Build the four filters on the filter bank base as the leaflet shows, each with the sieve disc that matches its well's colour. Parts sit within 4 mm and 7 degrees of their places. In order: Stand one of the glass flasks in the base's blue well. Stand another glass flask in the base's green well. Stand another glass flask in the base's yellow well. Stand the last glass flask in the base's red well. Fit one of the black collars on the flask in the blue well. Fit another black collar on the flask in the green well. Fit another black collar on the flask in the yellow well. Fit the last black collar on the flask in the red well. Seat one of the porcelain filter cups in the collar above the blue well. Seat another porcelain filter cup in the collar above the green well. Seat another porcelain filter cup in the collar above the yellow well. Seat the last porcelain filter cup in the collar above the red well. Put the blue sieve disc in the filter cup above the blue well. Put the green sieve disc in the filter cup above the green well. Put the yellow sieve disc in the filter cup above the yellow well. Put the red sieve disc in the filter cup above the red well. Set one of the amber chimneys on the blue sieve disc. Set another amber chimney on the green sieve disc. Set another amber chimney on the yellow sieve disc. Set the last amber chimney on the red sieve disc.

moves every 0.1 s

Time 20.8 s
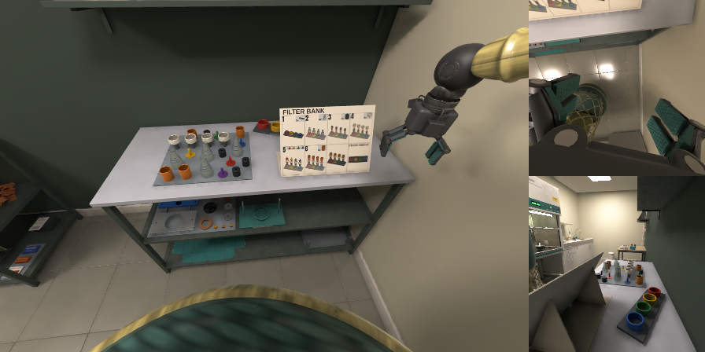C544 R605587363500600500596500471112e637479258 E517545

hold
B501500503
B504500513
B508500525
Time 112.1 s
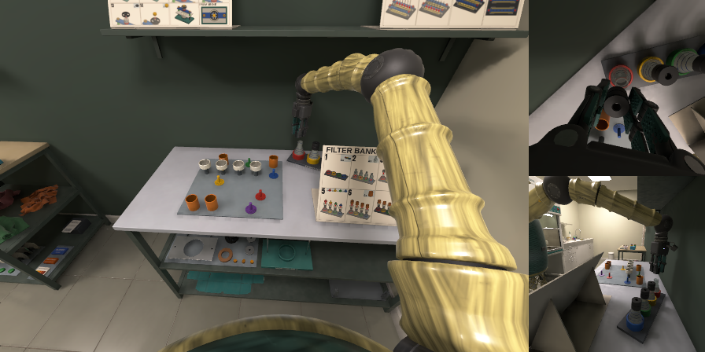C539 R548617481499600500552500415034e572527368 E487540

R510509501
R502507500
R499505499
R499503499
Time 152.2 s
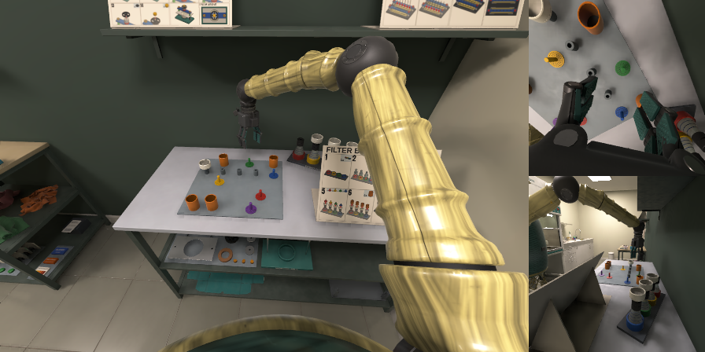C539 R482617456500600500580500560072e554522367 E487540

R447508491500503500500e462510502
R447509490500503500500e460510500
R446509490500503501500e460512500
R446508490500503501500e460514499
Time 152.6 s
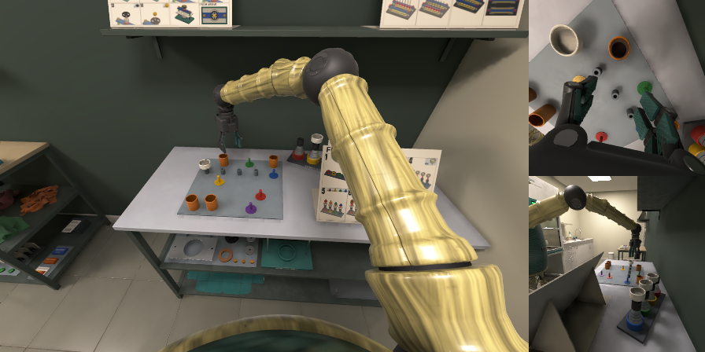C539 R459621452500600500583500556072e536527367 E487540

R447509491501503500500e459515497
R448509491501503500500e459517496
R451511491e462519496
R457515492
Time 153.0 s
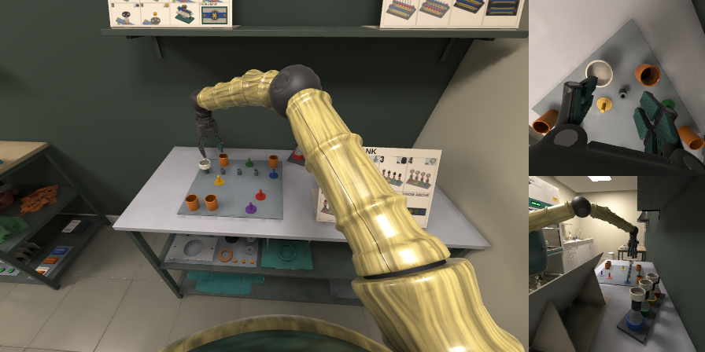C539 R437625448500600500585500553072e518535366 E487540

R470516495
R482514497
R493511498
R498508499
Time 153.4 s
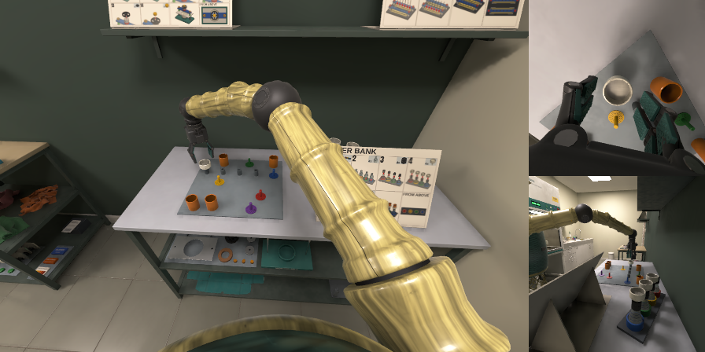C539 R428631447500600500585500553072e510542365 E487540

R500505500
R500504500
R500502500500501500500
R500501499
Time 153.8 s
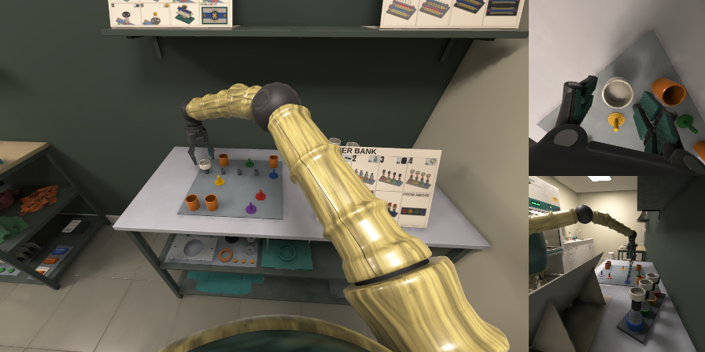C539 R428633447500600500585500552072e510543365 E487540

hold
R500500500
hold
hold
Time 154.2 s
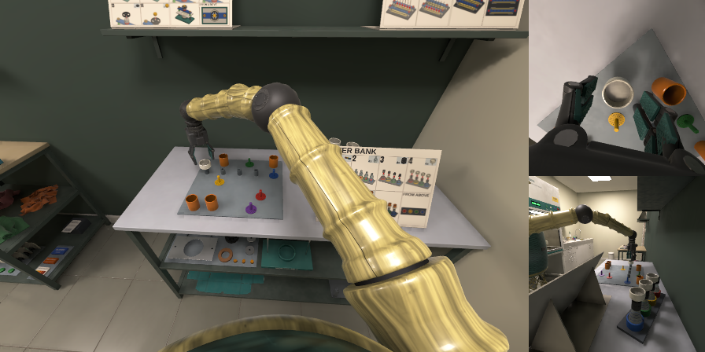C539 R428633447500600500585500552072e510543365 E487540

R500507500
R501514501
R501518502
R501517501
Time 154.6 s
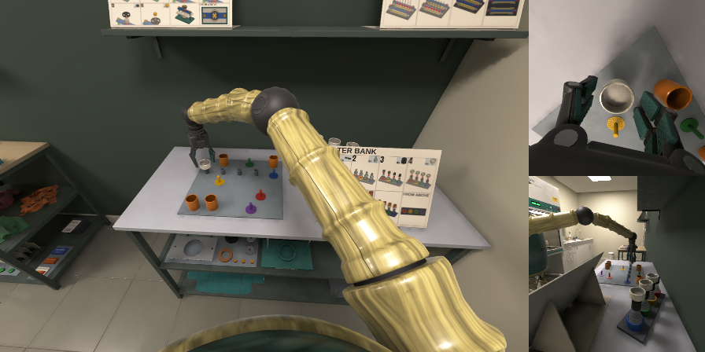C539 R428638447500600500585500552072e509545366 E487540

R501512500
R500507500
R500503500
hold
